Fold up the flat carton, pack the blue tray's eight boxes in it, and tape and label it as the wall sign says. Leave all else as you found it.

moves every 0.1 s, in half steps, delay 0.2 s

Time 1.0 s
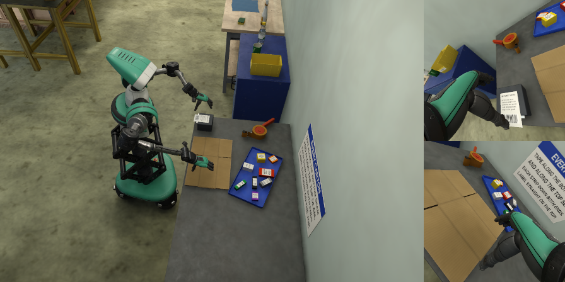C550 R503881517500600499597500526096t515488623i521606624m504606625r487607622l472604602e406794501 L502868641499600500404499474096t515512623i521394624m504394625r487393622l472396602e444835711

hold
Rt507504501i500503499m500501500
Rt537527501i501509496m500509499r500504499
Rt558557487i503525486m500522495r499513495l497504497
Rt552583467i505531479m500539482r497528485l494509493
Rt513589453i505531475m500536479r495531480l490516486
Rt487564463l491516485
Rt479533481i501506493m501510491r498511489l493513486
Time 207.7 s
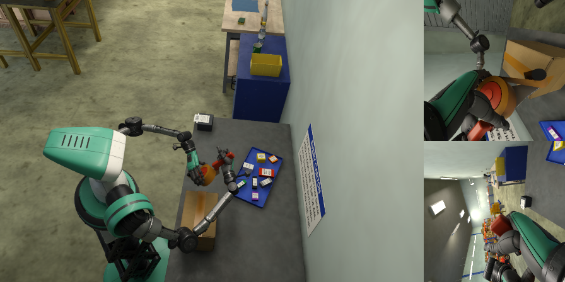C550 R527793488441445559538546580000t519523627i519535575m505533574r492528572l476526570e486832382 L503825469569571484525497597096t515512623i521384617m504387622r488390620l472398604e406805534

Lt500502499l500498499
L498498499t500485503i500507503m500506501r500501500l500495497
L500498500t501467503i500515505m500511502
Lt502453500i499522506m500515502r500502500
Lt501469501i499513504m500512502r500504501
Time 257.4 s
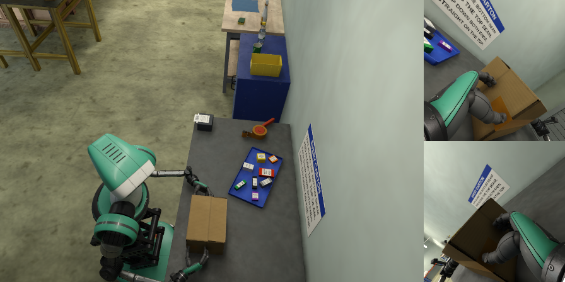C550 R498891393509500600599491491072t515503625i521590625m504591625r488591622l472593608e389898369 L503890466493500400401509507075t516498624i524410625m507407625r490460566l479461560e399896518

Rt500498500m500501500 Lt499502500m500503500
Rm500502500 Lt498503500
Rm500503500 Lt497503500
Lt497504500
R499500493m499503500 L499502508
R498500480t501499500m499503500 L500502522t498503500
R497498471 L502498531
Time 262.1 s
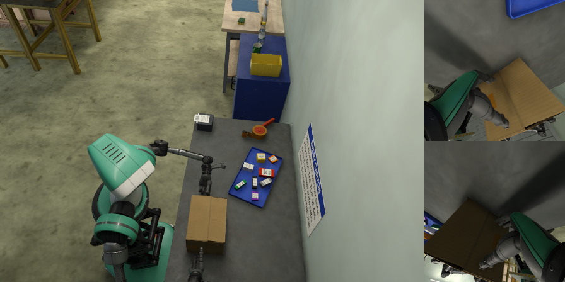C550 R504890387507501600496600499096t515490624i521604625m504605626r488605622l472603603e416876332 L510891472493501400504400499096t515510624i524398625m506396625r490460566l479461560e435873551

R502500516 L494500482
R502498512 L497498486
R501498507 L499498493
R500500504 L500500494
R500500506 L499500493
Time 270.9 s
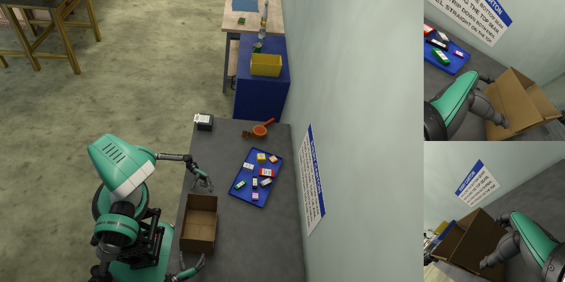C550 R492880381511521597599504488096t515490623i521604624m504605626r488605622l472603603e381887351 L501880478492521403400496507096t515511624i523400626m506396625r490460566l479461560e399883542

R500496496496498500500 L501496503504500500500
R498492490489498500500 L500490504510502498500
R496484483481496499500 L501482507518504494500
R494480478472494499500 L502474510526504494500
R494474474466494499500 L502468512534506492500
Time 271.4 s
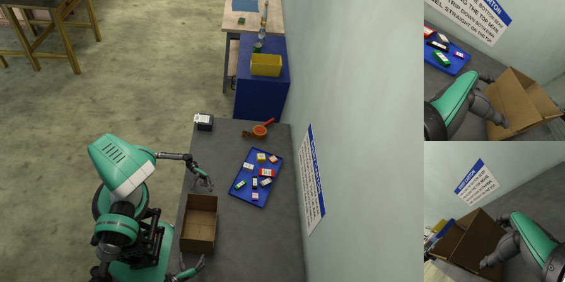C550 R492878378509530595599502490096t515490623i521604624m504605626r488605622l472603603e382886348 L502878480491530405400498509096t515511624i523400626m506396625r490460566l479461560e400881545

R493474471464492498500 L502468512536506491500
R493474469464492498500 L502466512536508491500
R493472469462492497500 L504466512534506491500
R493472471461492499500 L504466512534506491500
R493474471461492499500 L502468512536506491500
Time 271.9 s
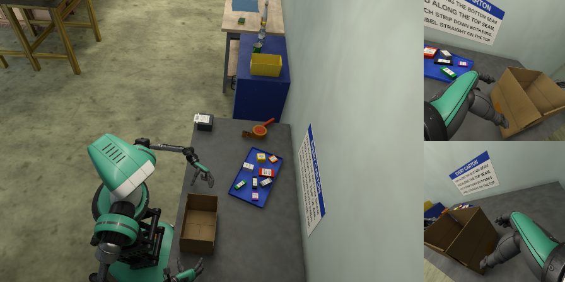C550 R490873370504559581600498496096t515490623i521604624m504605626r488605622l472603603e385878337 L502872483490558419401502514096t515511624i523400626m506396625r490460566l479461560e407870556

R492474473464492498500 L500468511536508491500
R491474470464492498500 L501468509536508491500
R491474470464492498500 L501468509535508493500
R493476471462494497500 L502468510535506493500
R492476473462492497500 L501468509536506491500
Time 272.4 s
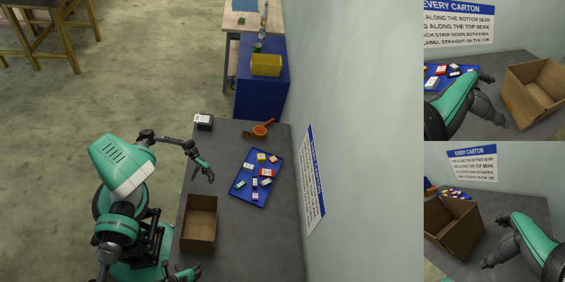C550 R488868362501579561600497503096t515490623i521604624m504605626r488605622l472603603e388869328 L502865486490580440402503521096t515511624i523400626m506396625r490460566l479461560e416858563

R492476473461492499500 L501468509534506491500
R492476473463492500500 L501470509534508492500
R492476473464492498500 L501474509531506493500
R492476473464492498500 L500480506524504495500
R492476473464492498500 L499488502515504495500
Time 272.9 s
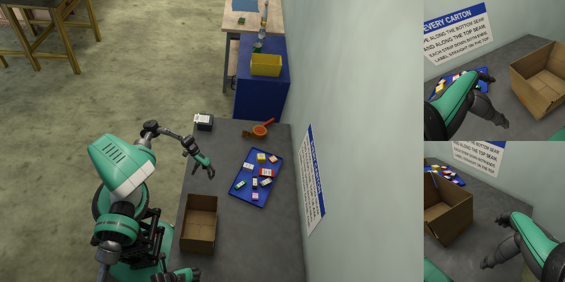C550 R486862354499595532599497511096t515490623i521604624m504605626r488605622l472603603e391861322 L503859490493594467404503527096t515511624i523400626m506396625r490460566l479461560e424842568

R493478475464494498500 L499494502
R494480478466494499500
R494484482474496500500
R496490488485496500500
R498496495494498500500
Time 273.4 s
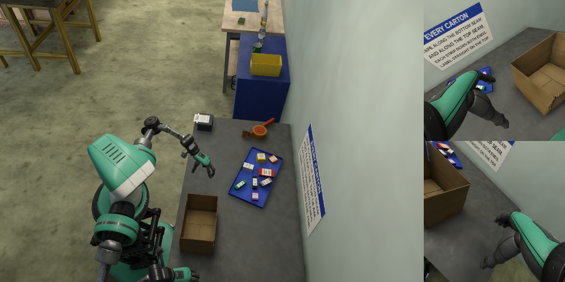C550 R484857347500600502599500517096t515490623i521604624m504605626r488605622l472603603e393854319 L503857491495596474404503529096t515511624i523400626m506396625r490460566l479461560e425839568

hold
hold
hold
R500494500 L500494500
R498478499e507496505 L498478499e501486498
R498458499499500497500e513488510 L498458499e501472498
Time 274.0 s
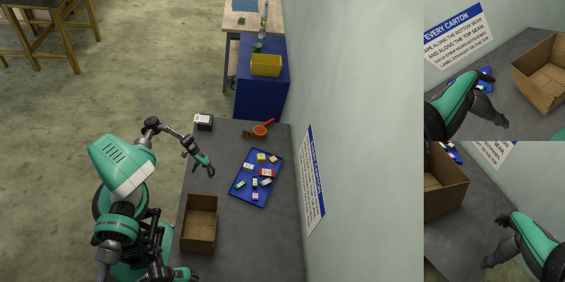C550 R484856346500600500599500517096t515490623i521604624m504605626r488605622l472603603e394854318 L503857491494596474404503529096t515511624i523400626m506396625r490460566l479461560e425839568

R498446499499500497500e515476511 L498444499e499458497
R497448501e514470508 L498450499e501456498
R499454502e512468507 L500454500e501458498
R504466502e509474510 L503468499e500468496
R503486499501500503500e509494510 L503486499e502492494
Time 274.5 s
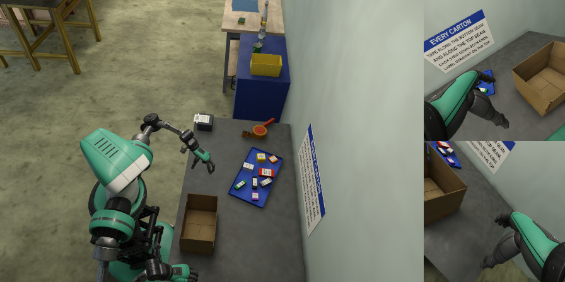C550 R484843346501600500599499517096t515490623i521604624m504604626r488605622l472603603e397848320 L502844491495596474404503529096t515511624i523400626m506396625r490460566l479461560e425829568

R503498499e508504506 Le504508495
hold
hold
L500498500
hold
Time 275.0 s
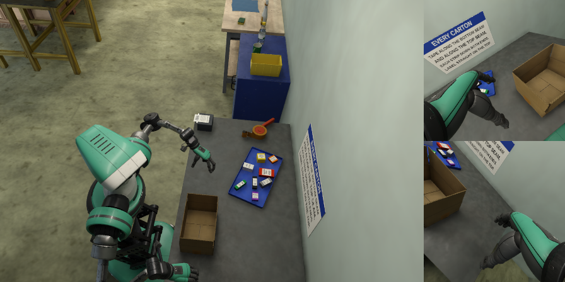C550 R484843346499600500599500517096t515490623i521604624m504604626r488605622l472603603e399847322 L503843490495596474404502529096t515511624i523400626m506396625r490460566l479461560e426829567

B499502498
B497505493
B495510487
B493514482
B491519476
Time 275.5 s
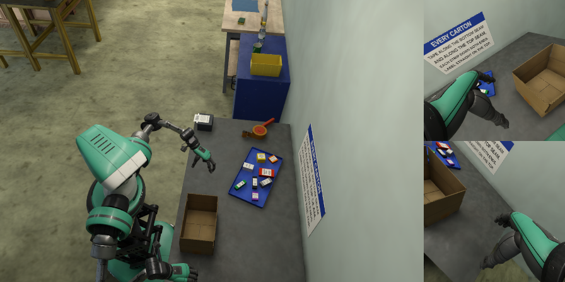C550 R482843346499600500599500515096t515490623i521604624m504604626r488605622l472603603e396847324 L503843490494596474405502531096t515511624i523400626m506396625r490460566l479461560e427829568

R498496504 B489524470
B488528465
B486532460
B484536456
B483539451
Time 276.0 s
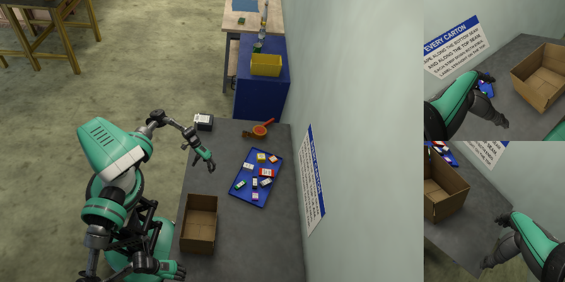C550 R464843351500600500600500503096t515490623i521604624m504604626r488605622l472603603e379847337 L503843492491596475409503542096t515511624i523400626m506396625r490460566l479461560e436829577

B482542448
B481545444
B479548441
B479549438
B479551436
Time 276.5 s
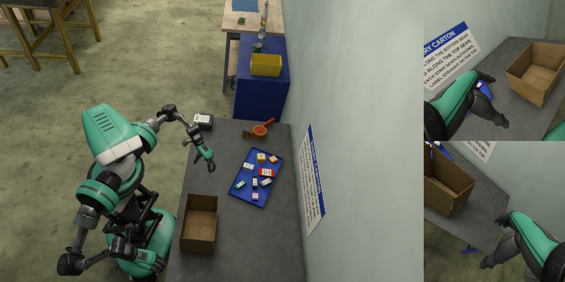C550 R441843362500600500599500486096t515490623i521604624m504604626r488605622l472603603e353847366 L504843494487596477418503557096t515511624i523400626m506396625r490460566l479461560e455829590

B478552435
B478553434
B478553434
B478554434
B477553435
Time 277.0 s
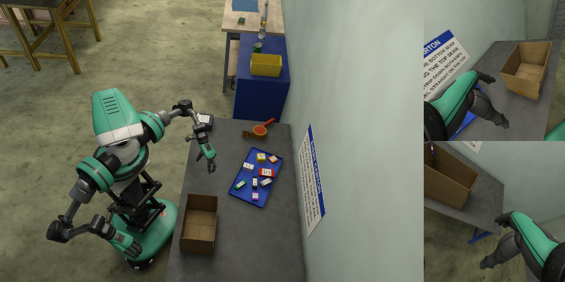C550 R412842385500600500592500461096t515490623i521604624m504604626r488605622l472603603e329847406 L506843496481596481435503576096t515511624i523400626m506396625r490460566l479461560e480829601

B478552436
B479550437
B480548439
B480545443
B481543446
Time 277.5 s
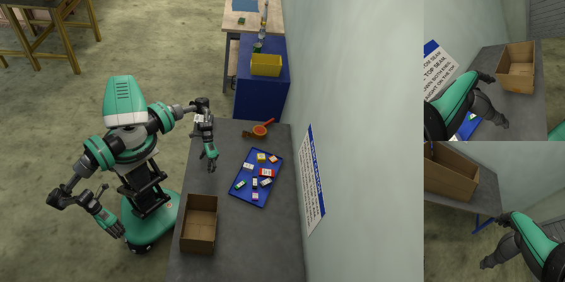C550 R392842410500600500581500442096t515490623i521604624m504604626r488605622l472603603e315847449 L508843498478596485454503589096t515511624i523400626m506396625r490460566l479461560e506829606

B483540450
B484537454
B485533459
B487530463
B489525468
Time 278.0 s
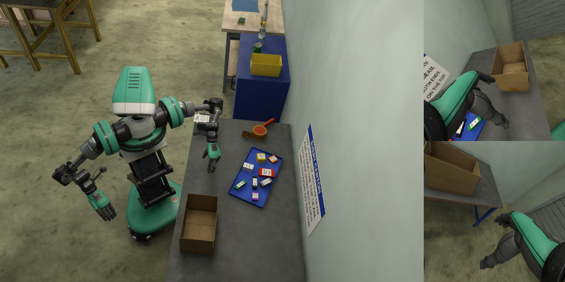C550 R381842431500600500571500429096t515490623i521604624m504604626r488605622l472603603e312847484 L510843499475596489469503595096t515511624i523400626m506396625r490460566l479461560e527829605

B490521473
B492516479
B494512485
B497507492
hold
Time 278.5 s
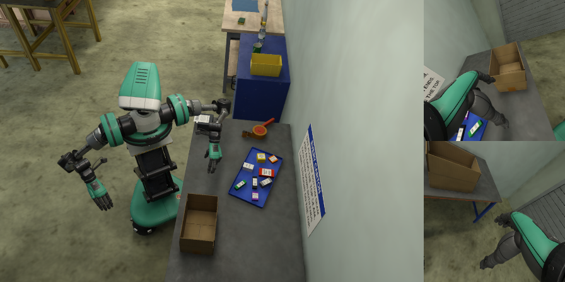C550 R377842442500600500565500424096t515490623i521604624m504604626r488605622l472603603e312847502 L511843499475596491476503597096t515511624i523400626m506396625r490460566l479461560e537829603

hold
hold
hold
hold
hold
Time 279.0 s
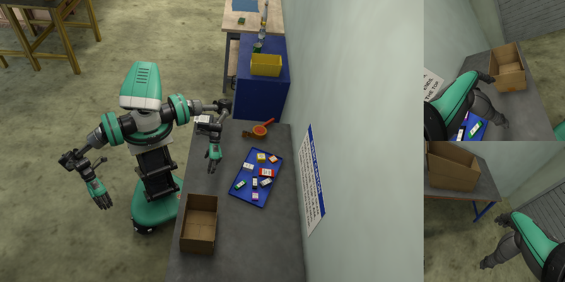C550 R377842442500600500565500424096t515490623i521604624m504604626r488605622l472603603e312847503 L511843498475596491477503597096t515511624i523400626m506396625r490460566l479461560e538829603

hold
hold
L504506506501496503500t500499500i500497499m500502500
L513514516502490505500t500494501i500502499m500508500
L524528530505480509500t500489500i500508499m500513500
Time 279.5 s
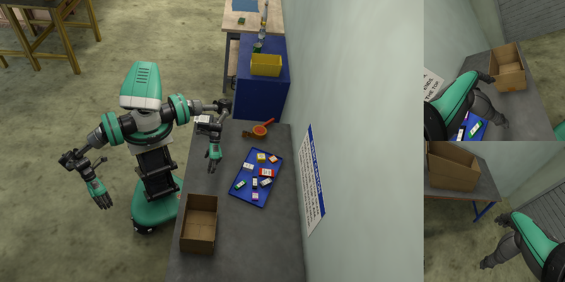C550 R377842442500600500565500424096t515490623i521604624m504604626r488605622l472603603e312847503 L511844499474596491475502597096t515510624i523400626m506396625r490460566l479461560e537830604

L535538541508470512500t500486500m500513500
L541546547512464514500t500488500i500509499m500506500
L544550551512464514500t500495500i500505500m500505500
L543550553512464514500i500501500m500501500
L543550553511462515500t500491500i500504500m500506500r500500499l500500499
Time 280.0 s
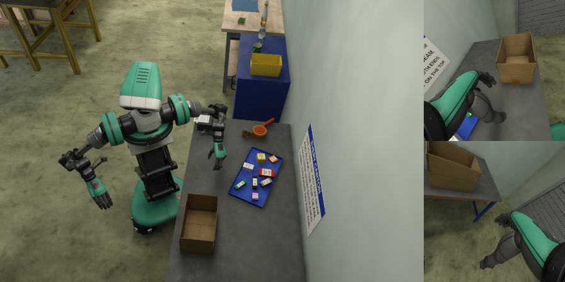C550 R377842442500600500565500424096t515490623i521604624m504604626r488605622l472603603e312847503 L519853509467594490453493588069t515495624i523411625m506410625r490460566l479461560e528847610

L543550553511462515500t500498500i500502500m500502500r500499500l501500500
L544550551511464515500t500493500i500504500m500504500
L544550551512464514500t500503500i501500500m500500501r500500501
L544548551512464514500
L541548552512462514500i500499500m500499500
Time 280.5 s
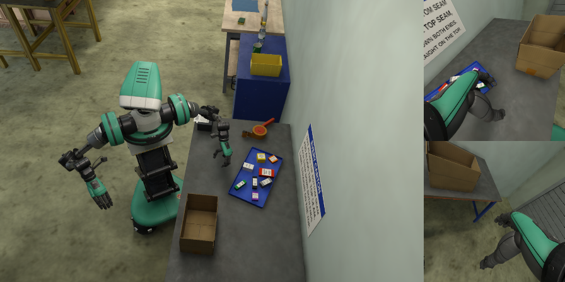C550 R377842442500600500565500424096t515490623i521604624m504604626r488605622l472603603e312847503 L530865521458590485429478567060t515489624i523414625m506414625r490459566l479461560e515858618

L541548552509462515500
L541550552509464515500
L541550552511464515500
L541548552511464515500
L542546550512464514500
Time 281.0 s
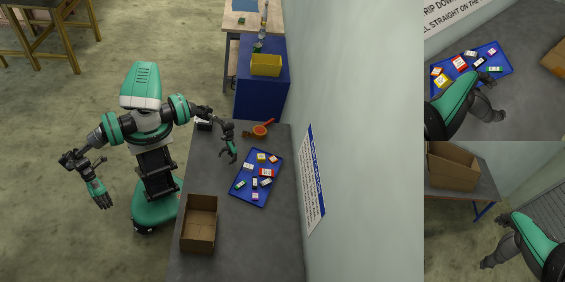C550 R377842442500600500565500424096t515490623i521604624m504604626r488605622l472603603e312847503 L541878536452585477415462536064t515493624i523414625m506414625r490460566l479461560e504862623

L540548549510464513500
L537544546510468513500
L527532535507476509500
L519520523506484507500
L508510512
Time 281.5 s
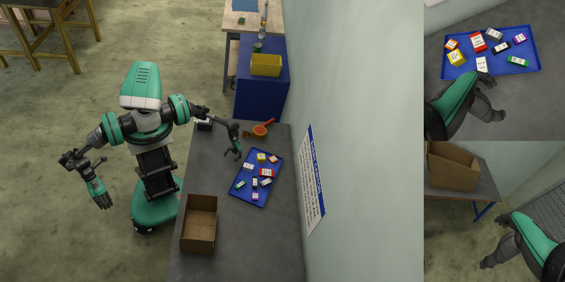C550 R377842442500600500565500424096t515490623i521604624m504604626r488605622l472603603e312847503 L550888546450582471413451511064t515493624i523414625m506413625r490460566l479461560e500863625

hold
hold
hold
L503500499499504497500t500499500m500501500
L508502497499510497500t500488499i500506500m500505499r500500499l500500499
L512502496499522497500t500497500i500503500m500502500l499500500
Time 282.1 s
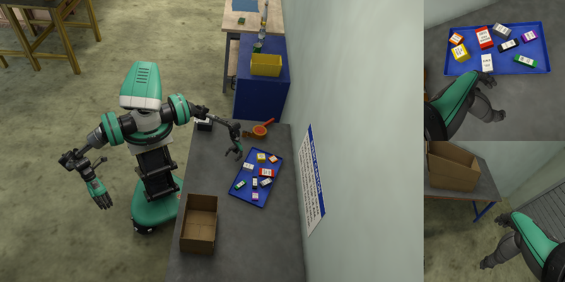C550 R377842442500600500565500424096t515490623i521604624m504604626r488605622l472603603e312847503 L551889547450582470414450508064t515492624i523414625m506414625r490460566l479461560e499863625

L518502494498530495500t500492500i500505500m500504500e523484501
L522502494497536492500t500503500i500501500
L522504494497538492500t500502500m500502500l501500500
L522504494496540494500l501500500
L522502494496540494500
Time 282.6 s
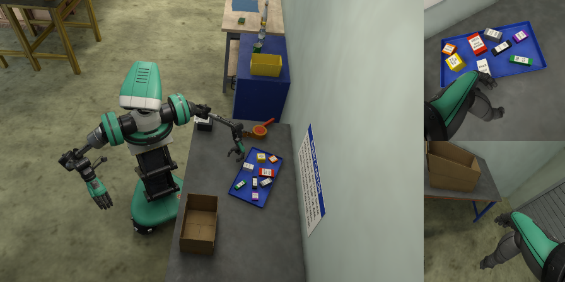C550 R377842442500600500565500424096t515490623i521604624m504604626r488605622l472603603e312847503 L555890546448583481416454528053t515486624i523418625m506418625r490460566l478461560e505860625

L522502494497540492500
L522504494497538492500
L521504496497538492500
L519502495497540492500
L520504493497540492500
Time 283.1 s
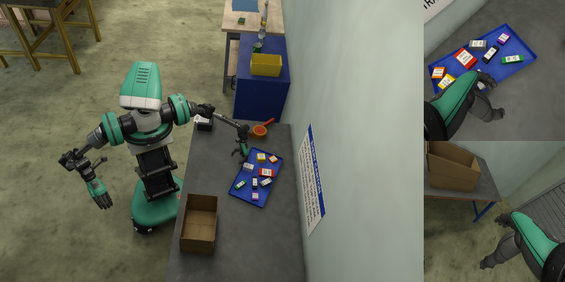C550 R377842442500600500565500424096t515490623i521604624m504604626r488605622l472603603e312847503 L561891546449586498430460560055t515488624i523418625m506418625r490460566l479461559e512857622

L520504493496538494500
L520504493498538495500
L519502495497540492500
L519502495497540492500
L519504495497540492500
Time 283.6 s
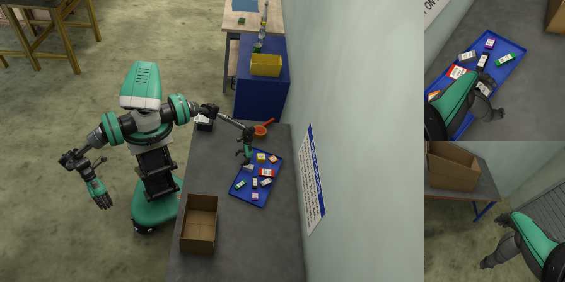C550 R377842442500600500565500424096t515490623i521604624m504604626r488605622l472603603e312847503 L566892545455588512451464579055t515488624i523418625m506418625r490460566l479461559e519852618

L519504495497538492500
L519504495496538494500
L519502495496540494500
L519502495497540492500
L518504494497540492500
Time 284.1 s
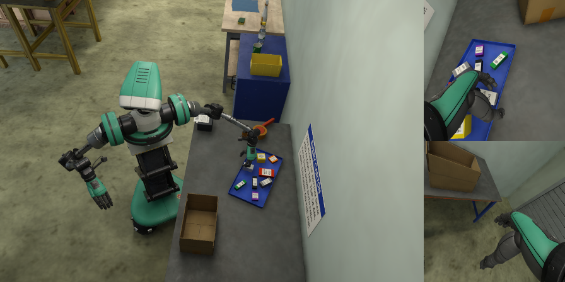C550 R377842442500600500565500424096t515490623i521604624m504604626r488605622l472603603e312847503 L571894544466591523479469593055t515488624i523418625m506418625r490460566l479461559e526848613

L518504494497538492500
L519504495497538492500
L519506497499540493500
L517508496498538495500
L515512495496536494500
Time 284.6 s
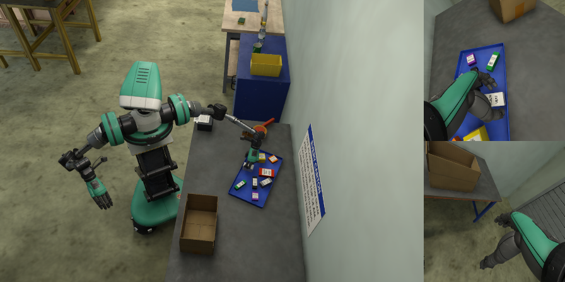C550 R377842442500600500565500424096t515490623i521604624m504604626r488605622l472603603e312847503 L577895543482594530511472595055t515488624i523418625m506418625r490460566l479461559e531844607

L512510496498526495500
L509506499499518497500
L504502500
hold
hold
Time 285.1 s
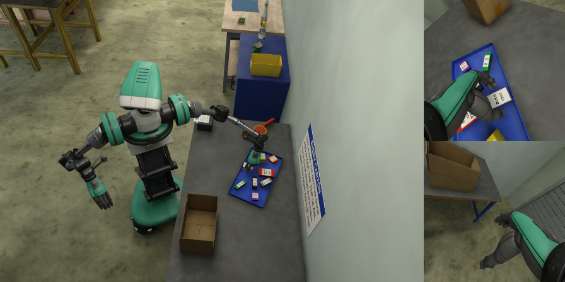C550 R377842442500600500565500424096t515490623i521604624m504604626r488605622l472603603e312847503 L581897543493595532533472590055t515488624i523418625m506418625r490460566l479461559e533843602

hold
L502512501500502500500
L502526501500504500500
L502538501
L502542501500502500500
L500536500500502500500
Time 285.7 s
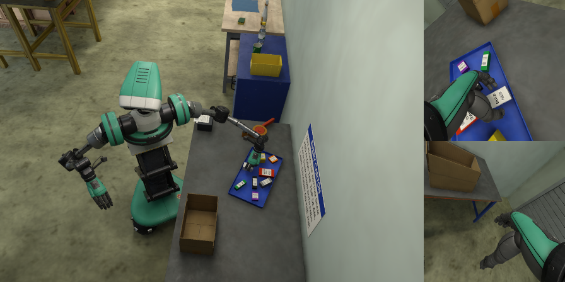C550 R377842442500600500565500424096t515490623i521604624m504604626r488605622l472603603e312847503 L581901543493595532534472590055t515488624i523418625m506418625r490460566l479461559e533845601

L500524500
hold
hold
L500500500
hold
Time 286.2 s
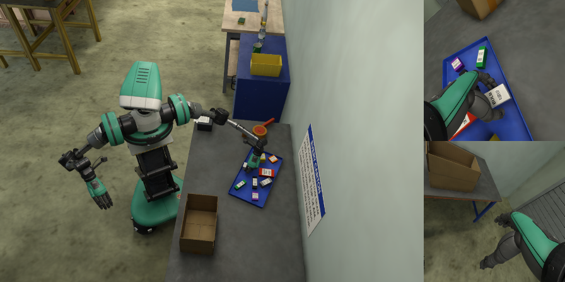C550 R377842442500600500565500424096t515490623i521604624m504604626r488605622l472603603e312847503 L581907543493595532535472590055t515488624i523418625m506418625r490460566l479461559e532847600

hold
L500502500
L500506500
L500508500
L500508500
L500508500
L500508500
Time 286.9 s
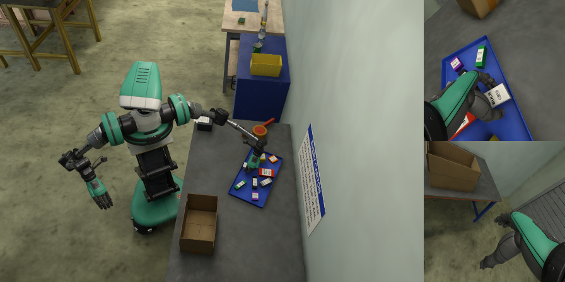C550 R377842442500600500565500424096t515490623i521604624m504604626r488605622l472603603e312847503 L581909543493595532535472590055t515488624i523418625m506418625r490460566l479461559e532847599

L500508500
L500508500
L500498500m500499501
Lm500498501
hold
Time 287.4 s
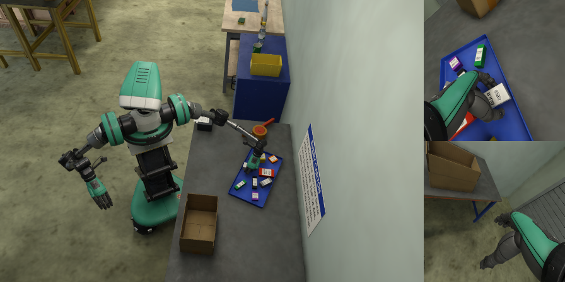C550 R377842442500600500565500424096t515490623i521604624m504604626r488605622l472603603e312847503 L581910543493595531535473590054t515488624i523418625m506420625r490460566l479461559e532848599

hold
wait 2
Lt500496500i500504500m500503500
Lt500495500i500505500m500505500
L499500502501500498500t500495500
L499498502t500496500i500505500m500505500
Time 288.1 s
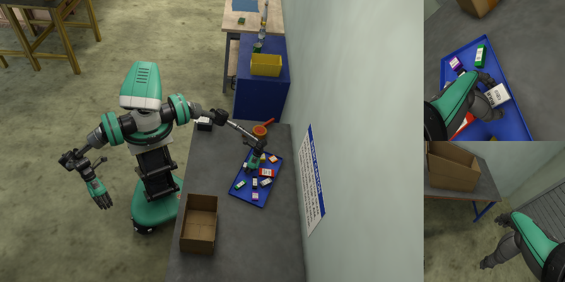C550 R377842442500600500565500424096t515490623i521604624m504604626r488605622l472603603e312847503 L581910543493595532535472590050t515486624i523421625m506421625r490460566l479461559e532848599

Lt500496500i500505500m500505500
L502498501t500496500i500505500
Lt500496500i500505500m500505500
L500498500t500501500i501500500m501500500
L500488500t500495499i500502499m500502499
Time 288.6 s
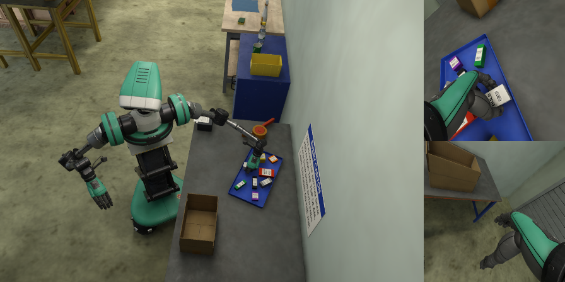C550 R377842442500600500565500424096t515490623i521604624m504604626r488605622l472603603e312847503 L581910543494595532535472589039t515482624i523428626m506427625r490460566l479461559e532848599

L500474500t501489498i500504499m500504499r500500497l500500498
L498454499t501485497i499506499m499506498
L494440493i499506499m500506498r500500497l501500497
L481434479t501487498i499508499m500508498r500500497l501499497
L465440459r500500497
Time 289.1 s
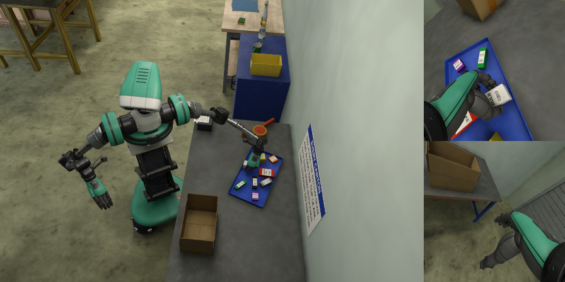C550 R377842442500600500565500424096t515490623i521604624m504604626r488605622l472603603e312847503 L581901542494595532535472589037t515479624i524427625m506427625r490460563l479461557e533845601

L447448441r500500497l500500498
L436452425r500500497l500500498
L427456420
L428456418r500499498l500499498
L428456418
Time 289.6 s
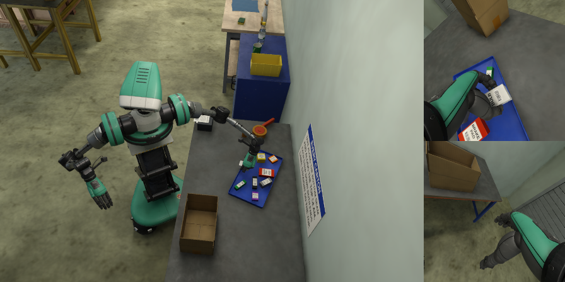C550 R377842442500600500565500424096t515490623i521604624m504604626r488605622l472603603e312847503 L567888527494594532535471589036t515480624i524428625m507428625r491460559l479460554e534844599

L430456419
L430456419r499499499l500499498
L427456420
L427456420
L427456420r500499499
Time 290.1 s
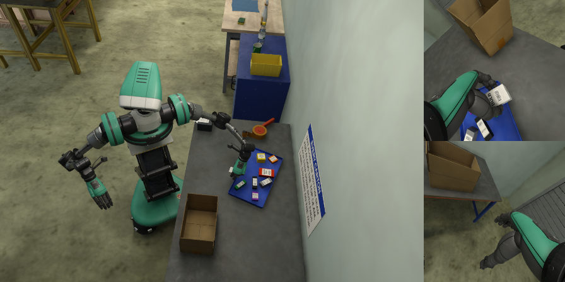C550 R377842442500600500565500424096t515490623i521604624m504604626r488605622l472603603e312847503 L549877507494594533535471589036t515480624i524428625m507428625r490459557l478459551e535847586

L428456418
L427456420
L427456420
L427456420
L429458421
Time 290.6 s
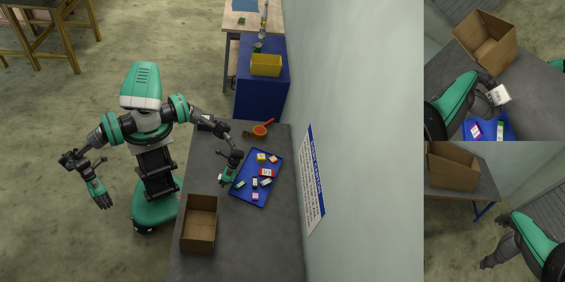C550 R377842442500600500565500424096t515490623i521604624m504604626r488605622l472603603e312847503 L529865484494594532534471589036t515480624i524428625m507428625r490458556l478459551e532848566

L427460420
L427466420
L425474419
L424484416
L423492416
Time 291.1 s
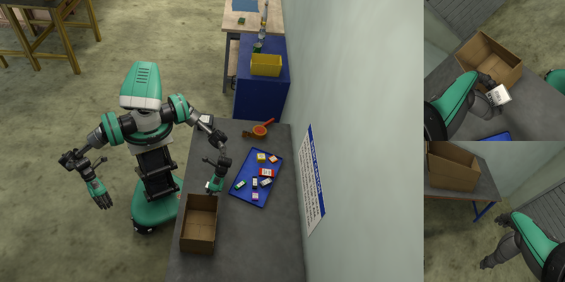C550 R377842442500600500565500424096t515490623i521604624m504604626r488605622l472603603e312847503 L513858465494594533534471589036t515480624i524428625m507428625r490458556l478459551e525844544

L425496419
L431496426
L450498444
L467498465
L485500483
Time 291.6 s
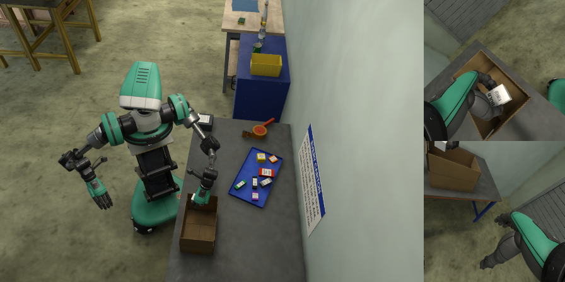C550 R377842442500600500565500424096t515490623i521604624m504604626r488605622l472603603e312847503 L496856446494594533534471589036t515480624i524428625m507428625r490458556l478459551e513837527

hold
hold
hold
L506512502
L510530502
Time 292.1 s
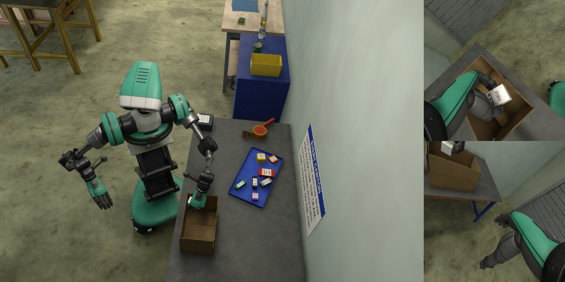C550 R377842442500600500565500424096t515490623i521604624m504604626r488605622l472603603e312847503 L494856444494595532534472590036t515480624i524428625m507428625r490458556l478459551e511837525

L513560501
L508584501
L506602502
L502606501
L502606501
